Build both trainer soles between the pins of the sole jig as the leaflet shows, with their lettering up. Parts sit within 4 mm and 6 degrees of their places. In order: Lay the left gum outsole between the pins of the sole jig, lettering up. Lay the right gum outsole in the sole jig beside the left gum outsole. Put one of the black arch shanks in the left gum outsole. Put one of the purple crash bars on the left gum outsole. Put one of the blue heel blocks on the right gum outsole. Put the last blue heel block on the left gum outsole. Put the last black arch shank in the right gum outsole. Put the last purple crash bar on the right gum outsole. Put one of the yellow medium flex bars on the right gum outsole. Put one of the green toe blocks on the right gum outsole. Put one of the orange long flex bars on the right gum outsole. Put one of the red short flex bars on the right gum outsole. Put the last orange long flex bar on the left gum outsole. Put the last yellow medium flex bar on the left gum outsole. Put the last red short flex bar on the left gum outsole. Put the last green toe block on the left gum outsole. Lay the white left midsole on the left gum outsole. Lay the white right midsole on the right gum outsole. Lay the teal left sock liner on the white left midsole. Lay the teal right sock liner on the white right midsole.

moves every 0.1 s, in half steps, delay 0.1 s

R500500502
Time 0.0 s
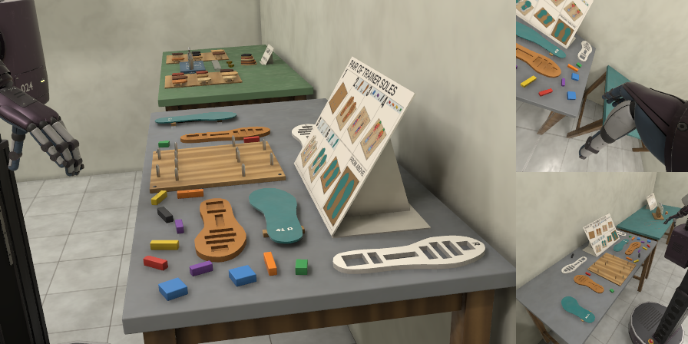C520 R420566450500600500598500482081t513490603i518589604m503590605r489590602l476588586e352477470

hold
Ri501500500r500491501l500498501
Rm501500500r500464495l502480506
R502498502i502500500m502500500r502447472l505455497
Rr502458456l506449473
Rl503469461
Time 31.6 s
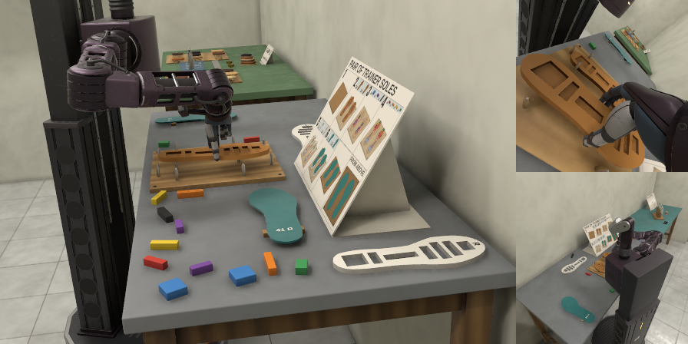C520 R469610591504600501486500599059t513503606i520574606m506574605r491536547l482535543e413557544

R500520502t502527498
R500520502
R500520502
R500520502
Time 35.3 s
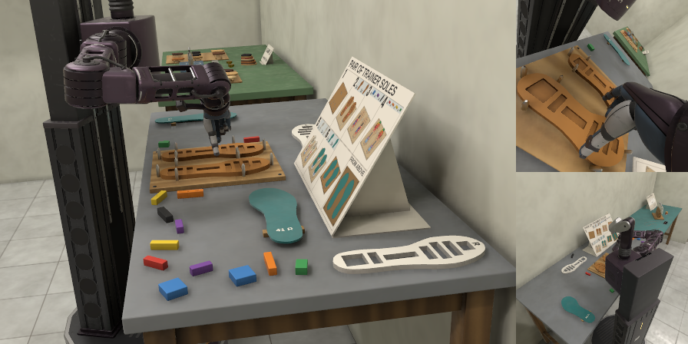C520 R469606591505600501486500599063t513490603i515588604m504543582r491534556l482533550e412555544

Rm500498494
Rt500499500m501499495
R504498503t500509501i500495501
R520496513500506498500t500517501i500488501m500500498
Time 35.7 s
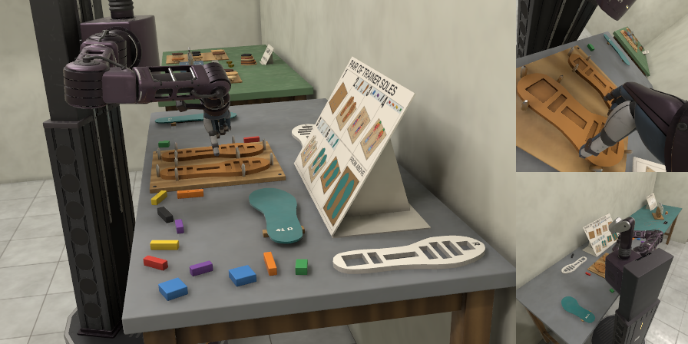C520 R469606591505600501486500599061t513490603i513589604m505536564r491534556l482533550e412555544

R545494527501514496500i500487501
R573492543499524492500t500512500i500487500
R595490556499532490500t500514500i500487500
R606488562499534490500t500508500i500487500
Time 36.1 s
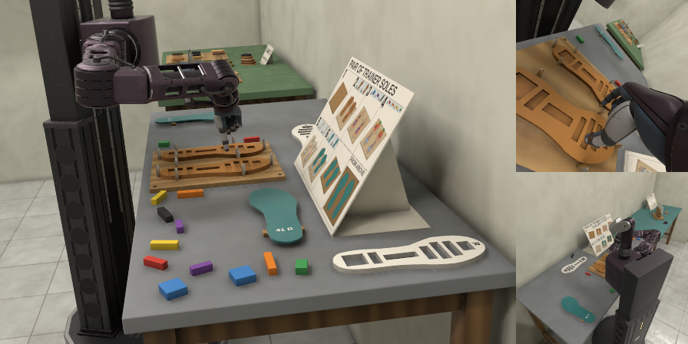C520 R478605596508600500496500600036t513507604i513574605m505536562r491534556l482533550e419556545

R608486564499534490500t500505500i500495500
R610486564498536488500t500502500i500495500e586494537
R610488566498538488500t500502500e585488543
R610492566498536488500t500499500i500499500e586484551
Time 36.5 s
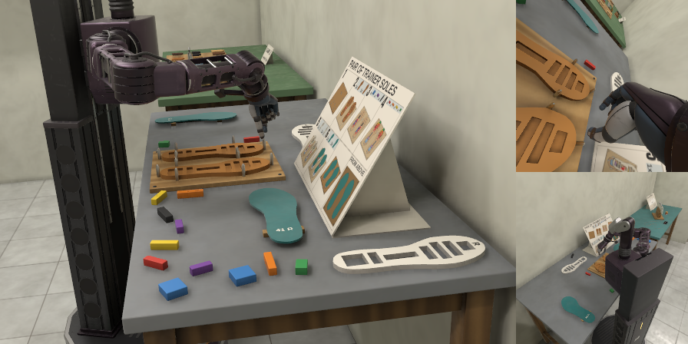C520 R501603608514599496522501598022t512516604i513563605m505536562r491534556l482533550e437556551

R610498566495536489500t501508499i501492499m500500499r500500499
R612504567495538489500t500502500i500499500m500501500r501500500
R610508564496536487500t501510498i501490498m500500499r500500499
R610510564494536489500t500498500i499502500m500500501r500500501
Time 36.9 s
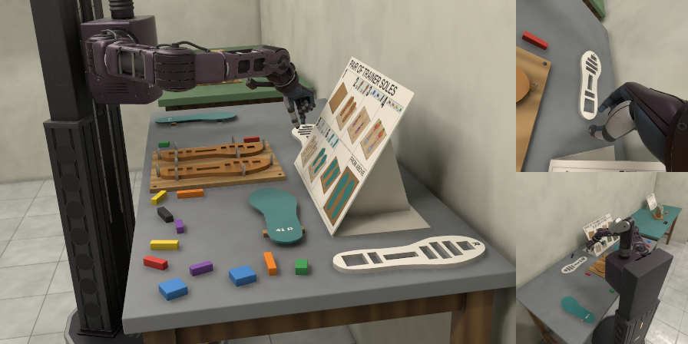C520 R525602622519598489547501588015t513520604i514558605m505536562r492534555l482533550e456553564

R610512564494536489500r499500500
R608512566494536489500i499505501
R602512561491534491500
R580516548493526493500
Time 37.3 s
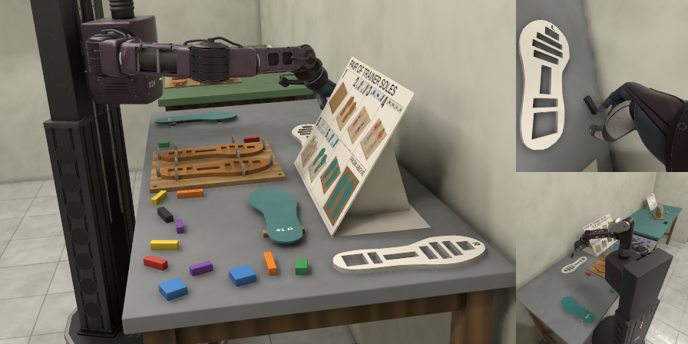C520 R549605635521596480568500573016t513519604i513559605m505536563r491534555l482533550e472555586

R554520534495518493500r501500500
R526512516497510495500
R508504503
hold
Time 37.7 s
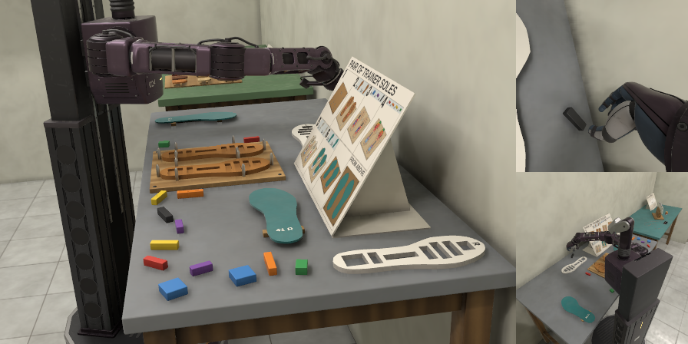C520 R562608642521594474578500563017t513518604i513560605m505536563r492534555l482533550e479558604

hold
hold
hold
R497514504i500501500
R497530506t500501500i500499500
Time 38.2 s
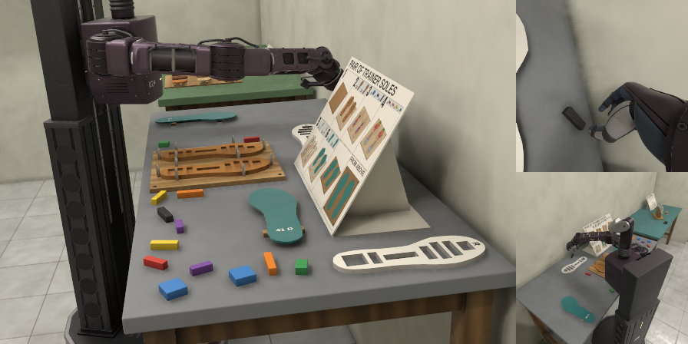C520 R562608642521594473578500563017t513518604i513560605m505536563r492534555l482533550e479558604

R497546506t500500501i499500500e501518510
R495554503i499500500
R496548501
R498534502
